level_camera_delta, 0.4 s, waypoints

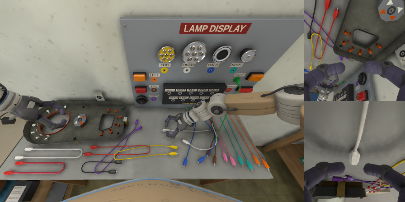R 77 601 287, -63 78 -1, 0 0 -100, 26, tips 0 -21 130, 0 21 131. L -341 395 238, 38 90 22, -50 0 87, 26, tips 0 22 130, 0 -21 131. Base. Head 0 50. Camera 1470, 0 77 64, 100 0 0

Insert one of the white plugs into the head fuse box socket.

R500519500500499500489t500506500i500495500 L500500500500500500499t500500500i500500500 B500500500
